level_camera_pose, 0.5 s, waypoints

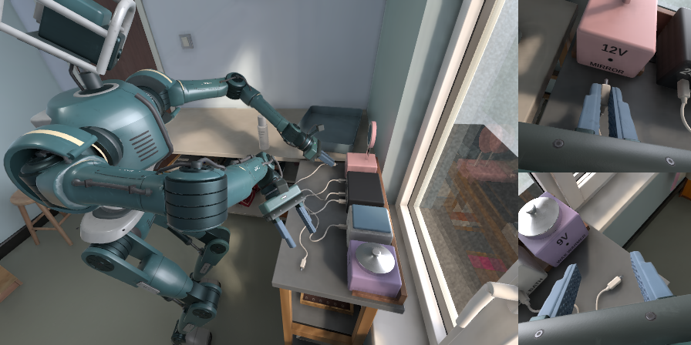R 59 498 392, 44 67 -60, -81 0 -59, 60. L 242 575 815, 75 63 -17, -21 -1 -98, 11. Base. Camera 620, -6 59 80, 100 10 0
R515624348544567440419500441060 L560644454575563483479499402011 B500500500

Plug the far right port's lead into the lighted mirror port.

L561644453575563480475499403000
